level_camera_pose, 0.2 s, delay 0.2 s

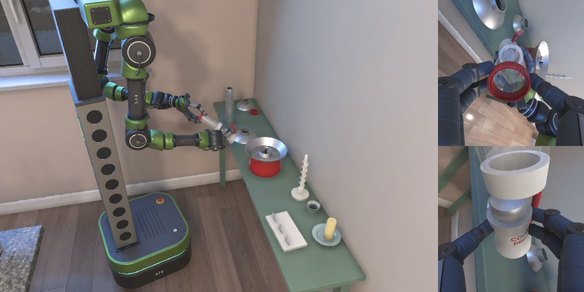R 27 996 1486, 42 23 87, 54 -84 -4, 39, tips 0 -29 145, 12 28 146, -12 27 146. L -101 902 1521, 83 54 -14, 46 -80 -38, 40, tips 0 28 145, 12 -29 147, -12 -29 147. Base. Camera 1806, -1 58 81, 100 1 0
R507749622542523587554416496039t500500500i500500500m500500500 L475726630583554486546420462040t500500500i500500500m500500500 B500500500

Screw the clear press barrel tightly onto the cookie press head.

R507749621543523587554416496024t500531489i500473490m500474491 L474727629582555485547420462025t500480494i500519494m500519495
